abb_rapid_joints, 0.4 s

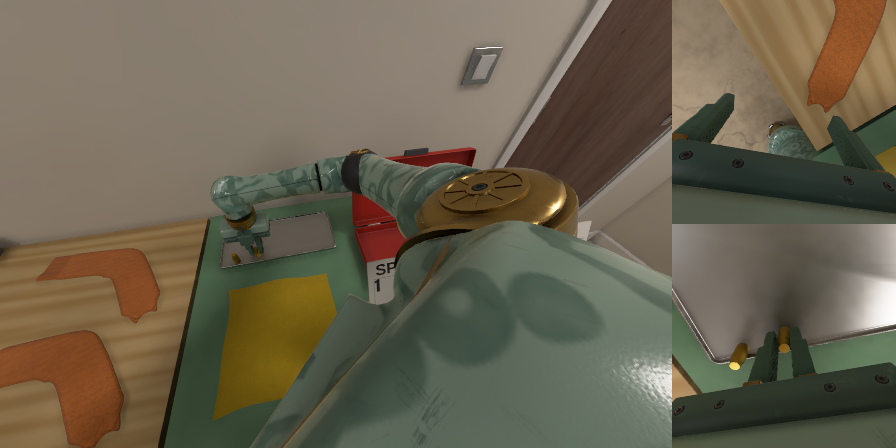R joints 66 42 -73 87 99 -101 118, 512 -258 830, 0 0 -100, -70 -71 0, 15. L joints 67 59 -65 123 98 -109 95, 455 260 949, 26 0 -97, 0 -100 0, 110. Torso joints 325. Base. Head -57 48. Camera 114 -66 1359, 36 -56 -74, -84 -54 0
T_ROB_R: MoveAbsJ [65.9,42.4,-72.9,87.2,98.6,-101.0,118.2], vmax, fine, tool0;
T_ROB_R: g_MoveTo 15.4;
T_ROB_L: MoveAbsJ [67.3,58.6,-65.1,122.9,98.3,-108.8,94.5], vmax, fine, tool0;
T_ROB_L: g_MoveTo 110.0;
Set_torso [324.9];
Set_base [0.0,0.0,0.0];
Set_head [-57.0,47.9];

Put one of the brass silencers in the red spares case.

T_ROB_R: MoveAbsJ [68.9,44.1,-73.0,90.5,102.8,-104.7,121.3], vmax, fine, tool0;
T_ROB_R: g_MoveTo 0.2;
T_ROB_L: MoveAbsJ [67.3,58.6,-65.1,123.0,98.3,-108.8,94.6], vmax, fine, tool0;
Set_base [0.1,-0.1,0.0];
